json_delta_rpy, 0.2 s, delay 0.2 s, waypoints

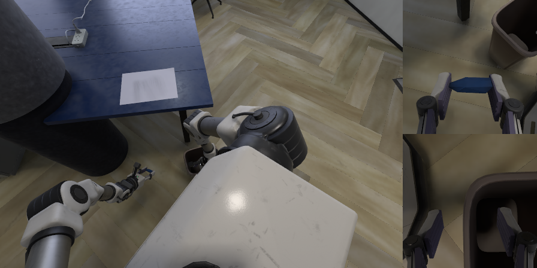R 300 -282 317, 25 36 -90, 81 -58 -1, 60. L 479 -83 477, 14 -67 -73, -98 -21 0, 41. Camera 94 -54 1379, 29 -38 -88, -80 -60 0

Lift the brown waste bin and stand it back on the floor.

{"right": {"position": {"x": -16.0, "y": -12.0, "z": -10.0}, "grip": 0.50}, "left": {"position": {"x": -0.1, "y": -0.7, "z": -0.7}, "grip": 0.37}}
